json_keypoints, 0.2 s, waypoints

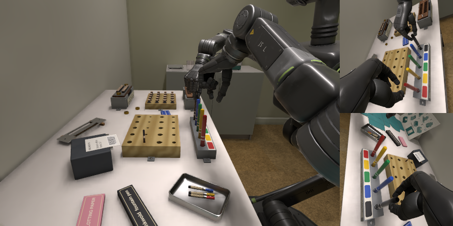R 411 -160 146, 0 0 -100, 58 81 0, 5, tips 15 33 124, 16 60 126, 7 45 63, -10 43 56, -22 42 51. L 388 78 223, 0 0 -100, -58 81 0, 6, tips 15 -32 125, 15 -61 125, 7 -44 75, -9 -41 66, -21 -39 60. Base. Camera 522 641 402, 1 -92 -39, -100 -1 1
{"right": {"points": [411.4, -160.4, 266.2, 404.3, -170.4, 146.2, 418.6, -150.3, 146.2], "thumb": [15.1, 33.0, 124.4], "index": [16.2, 60.1, 125.8], "middle": [6.8, 45.2, 63.1], "ring": [-10.2, 43.1, 55.8], "little": [-22.0, 42.0, 50.6]}, "left": {"points": [387.9, 78.1, 343.1, 380.6, 88.7, 223.2, 395.4, 67.9, 223.1], "thumb": [15.0, -31.8, 124.5], "index": [15.5, -61.2, 125.0], "middle": [6.5, -43.6, 74.5], "ring": [-9.5, -40.5, 65.9], "little": [-21.0, -39.0, 59.8]}, "base": [0.0, 0.0, 0.000]}

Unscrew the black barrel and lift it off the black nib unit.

{"right": {"points": [411.5, -160.7, 266.0, 401.9, -170.4, 146.0, 420.8, -150.9, 146.0], "thumb": [15.1, 31.8, 124.4], "index": [16.0, 61.4, 125.9], "middle": [6.7, 44.7, 63.3], "ring": [-10.7, 42.6, 55.5], "little": [-21.3, 41.1, 51.2]}, "left": {"points": [387.9, 78.1, 343.1, 380.6, 88.7, 223.2, 395.4, 67.8, 223.1], "thumb": [14.9, -32.0, 124.2], "index": [15.3, -61.6, 125.0], "middle": [5.7, -43.6, 73.8], "ring": [-9.5, -40.7, 65.9], "little": [-20.8, -38.9, 59.8]}, "base": [0.0, -0.1, 0.000]}
